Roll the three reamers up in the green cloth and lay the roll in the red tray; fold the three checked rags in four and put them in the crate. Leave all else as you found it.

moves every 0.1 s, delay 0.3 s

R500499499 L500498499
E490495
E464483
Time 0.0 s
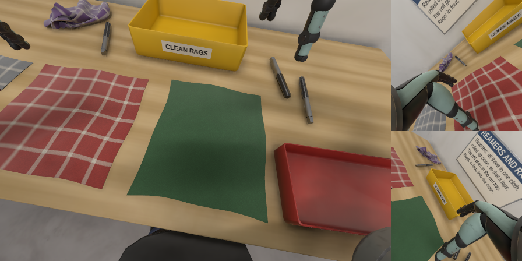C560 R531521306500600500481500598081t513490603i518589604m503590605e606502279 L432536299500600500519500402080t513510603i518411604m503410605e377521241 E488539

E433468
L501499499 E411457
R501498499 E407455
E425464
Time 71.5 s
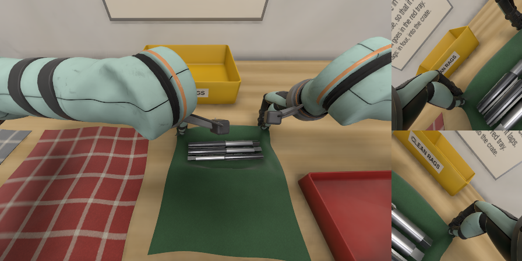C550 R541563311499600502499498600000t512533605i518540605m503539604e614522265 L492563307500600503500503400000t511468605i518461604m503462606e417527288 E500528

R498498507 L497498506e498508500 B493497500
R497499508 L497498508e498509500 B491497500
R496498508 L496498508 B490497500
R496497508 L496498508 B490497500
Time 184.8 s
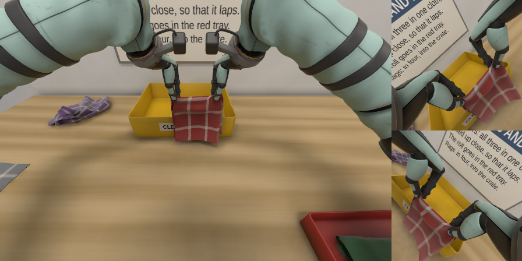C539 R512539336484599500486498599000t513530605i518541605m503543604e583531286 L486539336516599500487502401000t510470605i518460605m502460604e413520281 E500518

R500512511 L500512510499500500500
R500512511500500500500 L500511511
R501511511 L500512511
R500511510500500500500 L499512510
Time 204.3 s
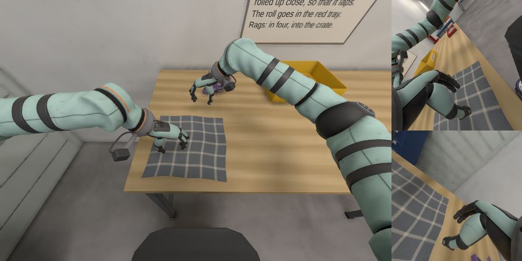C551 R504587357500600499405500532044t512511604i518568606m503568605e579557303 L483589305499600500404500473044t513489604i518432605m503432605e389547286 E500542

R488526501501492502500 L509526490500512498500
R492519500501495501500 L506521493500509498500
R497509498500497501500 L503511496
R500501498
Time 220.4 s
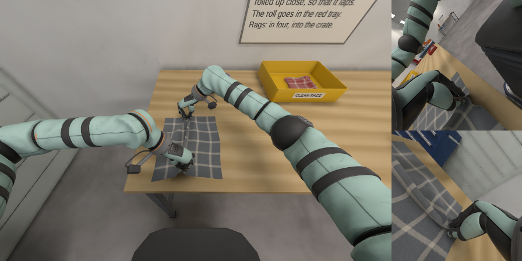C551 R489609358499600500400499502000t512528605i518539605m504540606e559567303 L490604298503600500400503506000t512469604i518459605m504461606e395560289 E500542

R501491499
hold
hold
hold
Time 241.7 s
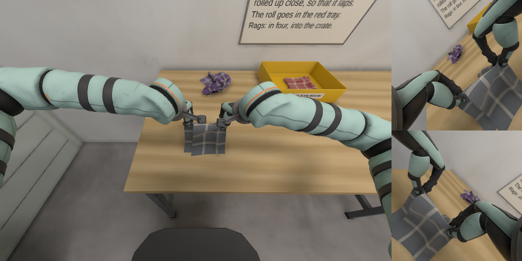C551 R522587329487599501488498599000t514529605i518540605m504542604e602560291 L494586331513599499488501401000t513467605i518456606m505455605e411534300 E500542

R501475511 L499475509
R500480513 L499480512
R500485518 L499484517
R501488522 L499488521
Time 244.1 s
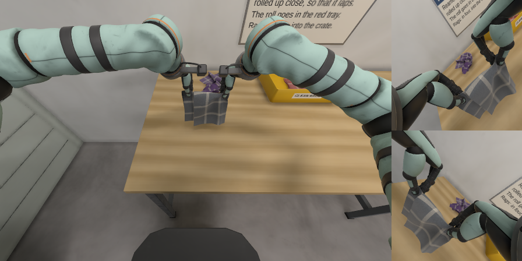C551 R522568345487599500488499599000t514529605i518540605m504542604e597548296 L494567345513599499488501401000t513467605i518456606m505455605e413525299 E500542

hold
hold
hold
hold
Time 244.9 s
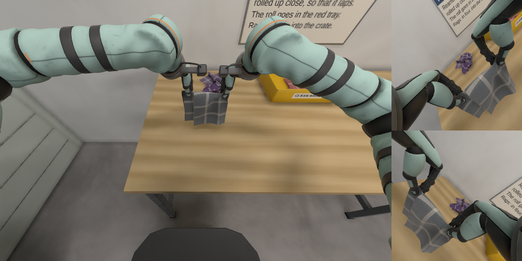C551 R522568345487599500488499599000t514529605i518540605m504542604e597548296 L494567345513599499488501401000t513467605i518456606m505455605e413525299 E500542

R501498499e500505505 Le500505502
Re500506505 L499498499e500507503
Re499506507 L499497499e500509504
R500497498e499506508 Le500510504
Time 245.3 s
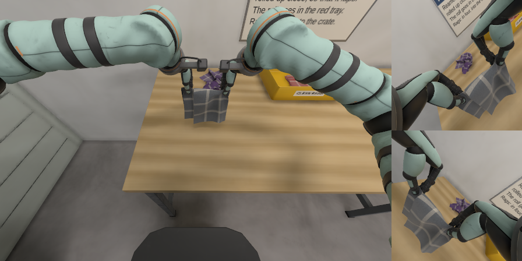C551 R522565344487599500488499599000t514529605i518540605m504542604e597547296 L494565344513599499488501401000t513467605i518456606m505455605e413523299 E500542

Re499508509 Le500512505
Re499507509 Le500512505
Re499508509 Le500513505
Re498508509 Le501513505
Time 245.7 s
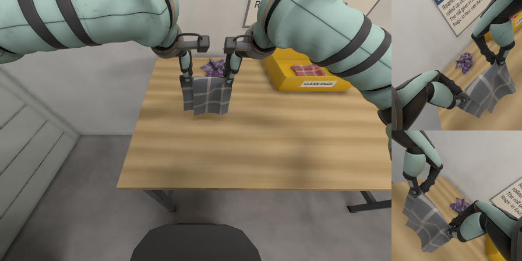C554 R522557340487599500488499599000t514529605i518540605m504542604e597541295 L494557340513599499488501401000t513467605i518456606m505455605e413518296 E500542

Re498509509 Le501513505
Re498509509 Le501514506
Re498508508 Le502514506
R500498499e497508507 Le502513505
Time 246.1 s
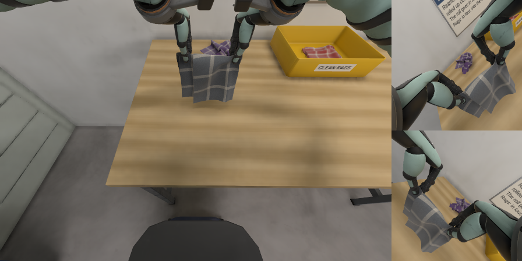C557 R522543332487599500488499599000t514529605i518540605m504542604e597529290 L494543332513599499488500401000t513467605i518456606m505455605e413509290 E500542

Re497509507 L499498498e502512505
R501498498e498508506 Le502511505
R501499498e498507505 L499499499e502511504
Re498507505 Le502509504
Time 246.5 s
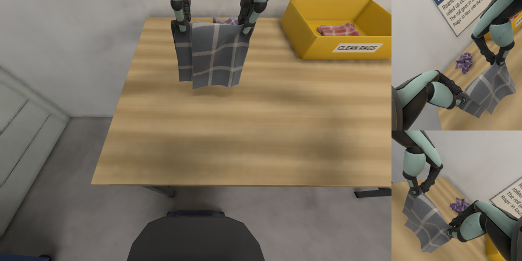C561 R522531325487599500488499599000t514529605i518540605m504542604e596520287 L494530325513599499488500401000t513467605i518456606m505455605e414502285 E500542

R500500500 L499500500
hold
hold
hold
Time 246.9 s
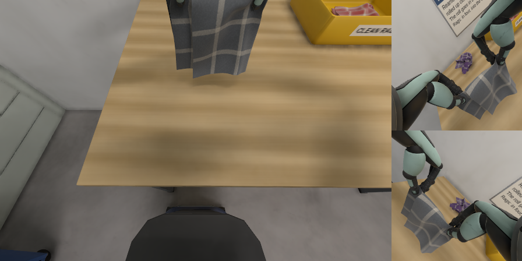C563 R522523321487599500488499599000t514529605i518540605m504542604e595515284 L494522321513599499488501401000t513467605i518456606m505455605e414498282 E500542

hold
hold
hold
hold
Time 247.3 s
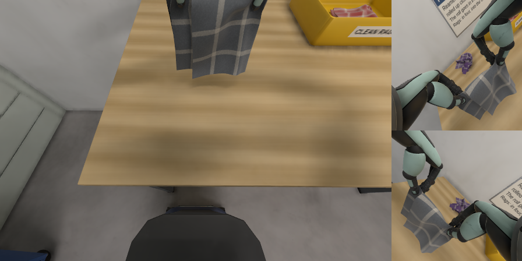C563 R522523321487599500488498599000t514529605i518540605m504542604e595515285 L494523321513599499488501401000t513467605i518456606m505455605e414499282 E500542

hold
hold
B501495500
B502487500
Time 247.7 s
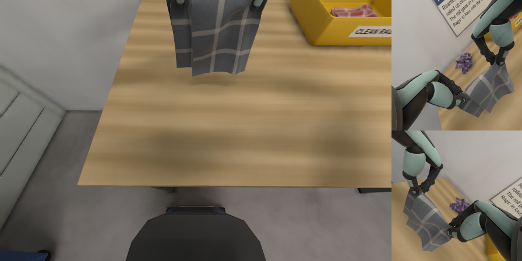C563 R522523321487599500488499599000t514529605i518540605m504542604e595515285 L494523321513599499488501401000t513467605i518456606m505455605e414499282 E500542

B503479500
B505471500
B507463500
B507456501
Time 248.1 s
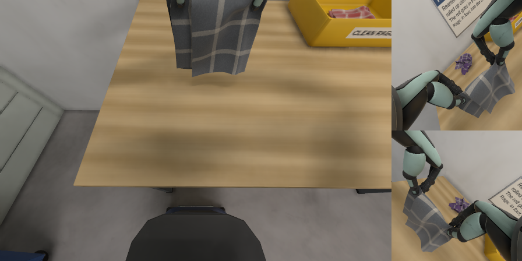C563 R522523321487599500488499599000t514529605i518540605m504542604e595515285 L494523321513599499488501401000t513467605i518456606m505455605e415499282 E500542

B508451501
B509445500
B510440500
B511437500
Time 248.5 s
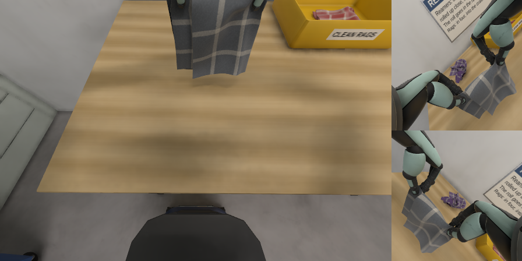C563 R522524321487599500488499599000t514529605i518540605m504542604e596516285 L494523321513599499488501401000t513467605i518456606m505455605e415499282 E500542

B511435500
B511433500
B512433500
B511434501
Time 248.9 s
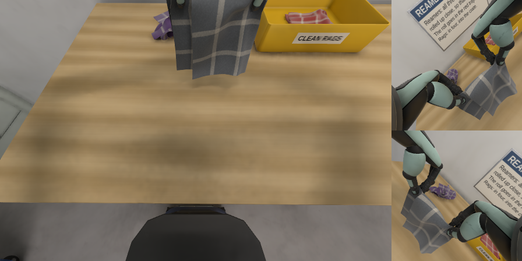C563 R522524321487599500488499599000t514529605i518540605m504542604e591515284 L494523321513599499488501401000t513467605i518456606m505455605e411499282 E500542

B511435501
B511438500
B510442500
B508447500
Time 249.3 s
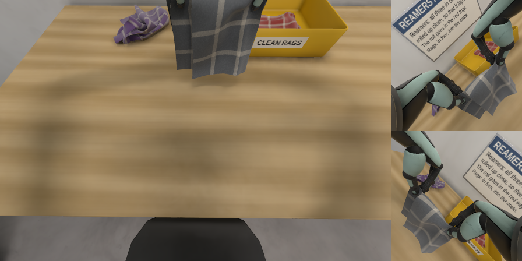C563 R522524321487599500488499599000t514529605i518540605m504542604e591515284 L494523321513599499488501401000t513467605i518456606m505455605e411499281 E500542

B507453500
B507460500
B506467500
B504474500
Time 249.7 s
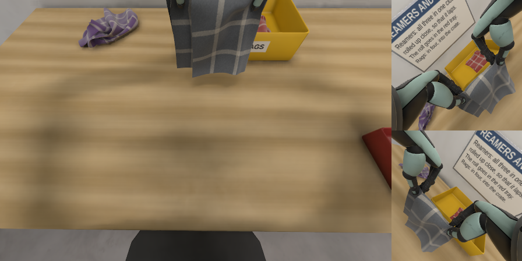C563 R522524321487599500488499599000t514529605i518540605m504542604e592515284 L494523321512599499488500401000t513467605i518456606m505455605e411499281 E500542

R498499499 B503482501
B502491500
hold
hold
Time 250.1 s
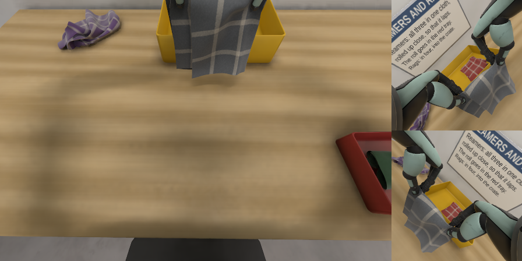C563 R522524321487599500488499599000t514529605i518540605m504542604e594515285 L493523321512599499488500401000t513467605i518456606m505455605e413499282 E500542

hold
hold
hold
R500499499 L500499499
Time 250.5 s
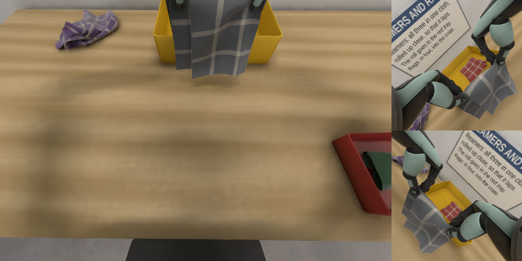C563 R522523321487599500488499599000t514529605i518540605m504542604e595515285 L493523321513599499488501401000t513467605i518456606m505455605e414499282 E500542

hold
E500498
L499499499 E500481
E500453
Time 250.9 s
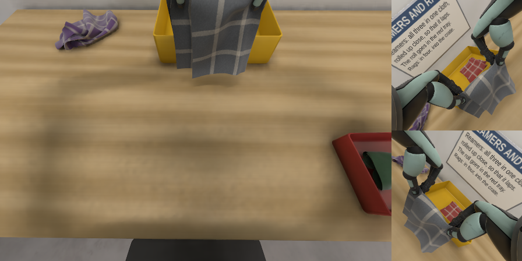C563 R522523321487599500488499599000t514529605i518540605m504542604e595515285 L494523321512599499488501401000t513467605i518456606m505455605e414499282 E500542

E500426
E500416
E500428
E500455
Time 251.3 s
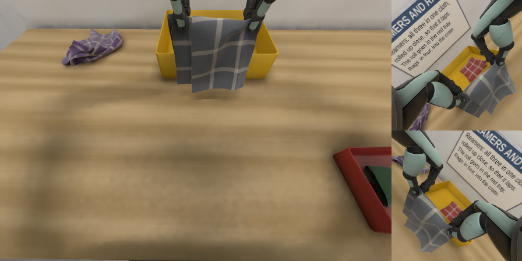C559 R522525319487599500488499599000t514529605i518540605m504542604e595516284 L494524319512599499488501401000t513467605i518456606m505455605e414500281 E500538

hold
hold
hold
hold
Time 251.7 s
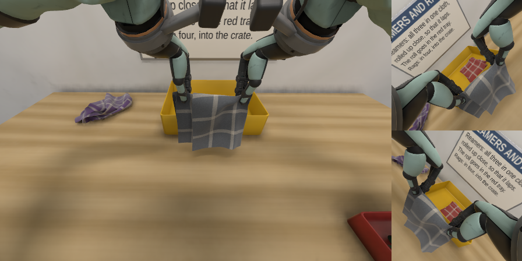C540 R522530314487599500488499599000t514529605i518540605m504542604e595522278 L494530314512599499488501401000t513467605i518456606m505455605e414505276 E500520

hold
hold
hold
hold
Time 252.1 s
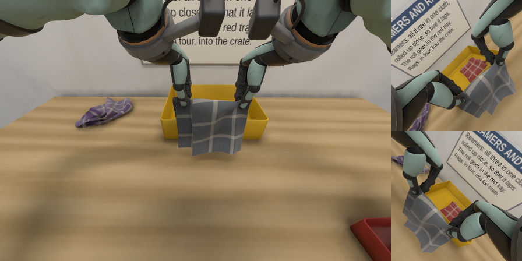C539 R522531314487599500488499599000t514529605i518540605m504542604e595522278 L494530314512599499488501401000t513467605i518456606m505455605e414506275 E500518

hold
hold
hold
R498499503 L497499503
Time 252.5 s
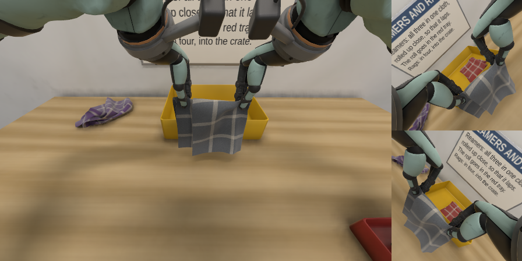C539 R522531314487599500488499599000t514529605i518540605m504542604e595522278 L494530314512599499488501401000t513467605i518456606m505455605e414506275 E500518

R496500508 L495500508
R493501512 L493501512501500500500
R492502514501500500500 L492502514
R492503514 L492504515
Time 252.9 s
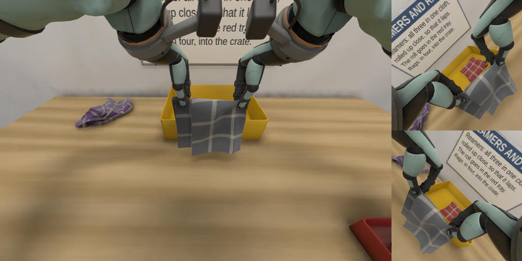C539 R521531315487599500488499599000t514529605i518540605m504542604e594523279 L493530315512599499488501401000t513467605i518456606m505455605e414506275 E500518

R493504514501500500500 L493504515501501500500
R494505514 L494504514
R495505514 L495504513502500500500
R497505514502501500500 L496506513
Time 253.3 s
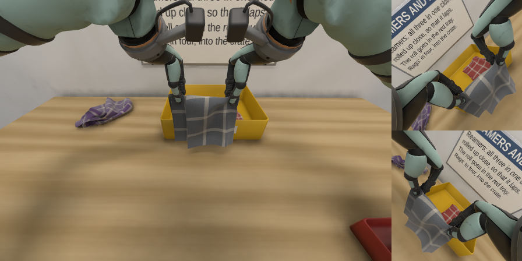C539 R518532322487599500488498599000t514529605i518540605m504542604e590525281 L490532322512599500488501401000t513467605i518456606m505455605e413509276 E500518

R498506513 L497506513
R499507513 L499507512
R500507512500500500500e492515506 L500507512500500500500
R501508512499500500500 L500508512
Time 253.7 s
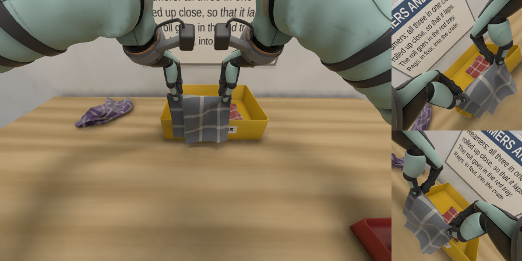C539 R516535329487599502489497599000t514529605i518540605m504542604e587528284 L488535329512599501487503401000t513467605i518456606m505455605e412513278 E500518

R500510512 L500510512500500500500
R500511511 L499511511499500500500
R500511511499500500500 L500511511499500500500
R500511511 L500511511
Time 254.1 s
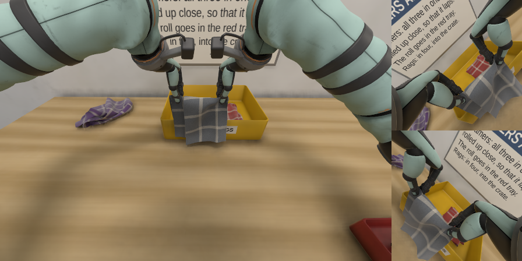C539 R516539334487599501488498599000t514529605i518540605m504542604e584533286 L488539334512599501487502401000t513467605i518456606m505455605e414516280 E500518

R501511511 L500511511499500500500
R501511510500500500500 L500511511
R500511510 L500511511
R500511511 L499511510
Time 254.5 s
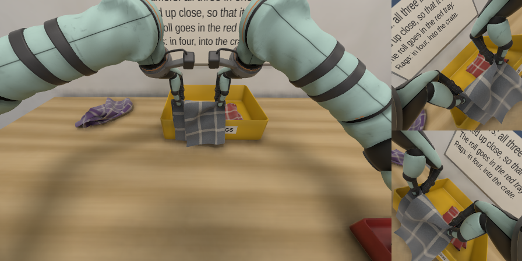C539 R516545340487599499488500599000t514529605i518540605m504542604e582537287 L488545340512599499487500401000t513467605i518456606m505455605e415520282 E500518

R500511511 L500511510
R500511510 L500511511
R501511510 L500511510
R501511510 L499511511
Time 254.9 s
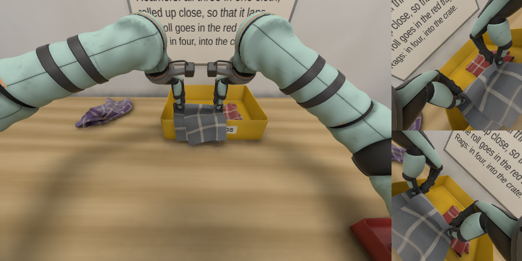C539 R516551346487599498488500599000t514529605i518540605m504542604e581541288 L488551346512599498487499401000t513467605i518456606m505455605e417524284 E500518

R500511511 L500510511
R500510511 L500510511
R500509511 L499510511
R500509512 L500509512
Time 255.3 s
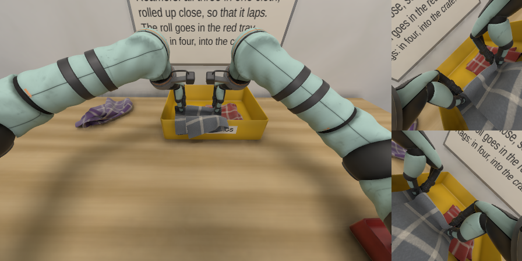C539 R516556350487599498488500599000t514529605i518540605m504542604e579545288 L488556350512599498487499401000t513467605i518456606m505455605e419528286 E500518

R501509512 L500508513
R501508513 L500508513
R500507513 L500508513
R500506513 L500507513
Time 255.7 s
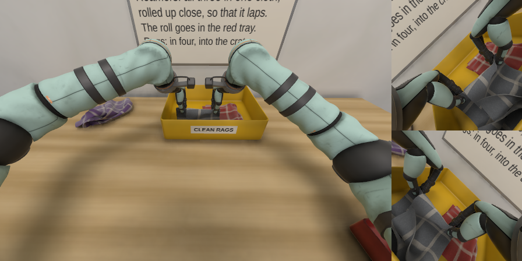C539 R516562357487599498488500599000t514529605i518540605m504542604e576548289 L488562357512599498487499401000t513467605i518456606m505455605e422532287 E500518

R500506514 L499505513
R500505514 L500505514
R501504514 L500505515
R501503515 L500504515
